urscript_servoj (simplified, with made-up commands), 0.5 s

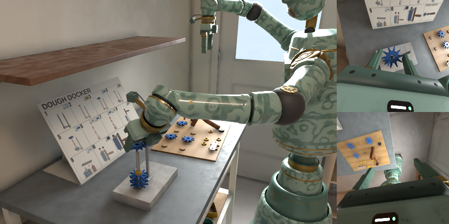R joints 134 23 -107 81 -95 116 -165, 495 -120 361, 0 0 -100, 0 -100 0, 110. L joints 64 79 -50 62 136 -81 148, 520 596 183, 55 -33 -77, -51 -86 0, 55. Torso joints 340. Base. Camera 179 1216 552, 34 -87 -36, -93 -36 -1
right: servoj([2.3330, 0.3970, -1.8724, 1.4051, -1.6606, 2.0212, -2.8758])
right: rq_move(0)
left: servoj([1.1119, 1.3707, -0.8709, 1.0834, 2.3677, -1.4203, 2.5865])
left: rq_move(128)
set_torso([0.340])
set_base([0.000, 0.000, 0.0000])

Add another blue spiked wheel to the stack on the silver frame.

left: servoj([1.0799, 1.3656, -0.8749, 1.0779, 2.3711, -1.3828, 2.5521])
left: rq_move(151)
